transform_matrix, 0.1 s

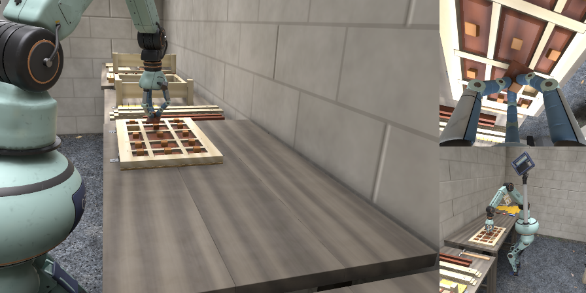R 282 460 87, 2 6 -100, -97 25 -1, 13, tips 0 -11 143, 15 7 144, -14 7 144. Base. Camera 125 -785 388, 29 90 -32, 96 -29 4
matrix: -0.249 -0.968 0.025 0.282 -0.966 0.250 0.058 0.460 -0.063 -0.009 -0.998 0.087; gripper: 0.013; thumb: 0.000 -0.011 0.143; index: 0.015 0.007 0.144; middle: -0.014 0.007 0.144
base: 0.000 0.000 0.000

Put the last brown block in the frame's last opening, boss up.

matrix: -0.112 -0.993 0.020 0.243 -0.991 0.113 0.069 0.485 -0.071 -0.012 -0.997 0.086; gripper: 0.000; thumb: 0.000 -0.003 0.139; index: -0.014 0.000 0.126; middle: 0.014 -0.001 0.126
